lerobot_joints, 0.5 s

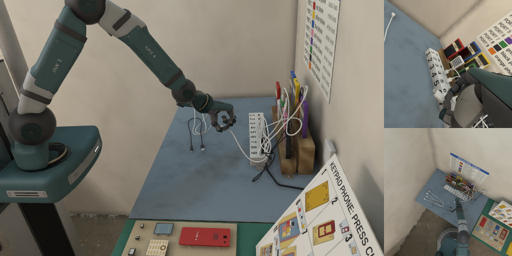R joints -30 31 117 -15 -12, 553 295 89, 22 -2 -98, 76 63 16, 0, tips 17 38 106, 19 51 108, 7 45 63. Torso joints 624. Base. Camera 611 -655 606, -17 87 -46, 99 13 -11
{"j1.pos": -30.1, "j2.pos": 31.5, "j3.pos": 116.5, "j4.pos": -15.0, "j5.pos": -12.0, "grip.pos": 0, "thumb_x.pos": 16.9, "thumb_y.pos": 37.5, "thumb_z.pos": 106.4, "index_x.pos": 19.2, "index_y.pos": 50.7, "index_z.pos": 108.1, "middle_x.pos": 6.8, "middle_y.pos": 44.6, "middle_z.pos": 63.2, "t1.pos": 623.5, "forward.pos": 0.0, "left.pos": 0.0, "turn_left.pos": 0.0}

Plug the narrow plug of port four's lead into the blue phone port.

{"j1.pos": -35.2, "j2.pos": 32.5, "j3.pos": 110.5, "j4.pos": -16.4, "j5.pos": -29.3, "grip.pos": 0, "thumb_x.pos": 18.7, "thumb_y.pos": 46.6, "thumb_z.pos": 101.5, "index_x.pos": 21.2, "index_y.pos": 42.0, "index_z.pos": 102.4, "middle_x.pos": 6.8, "middle_y.pos": 44.6, "middle_z.pos": 63.1, "t1.pos": 623.5, "forward.pos": 0.0, "left.pos": 0.0, "turn_left.pos": 0.0}
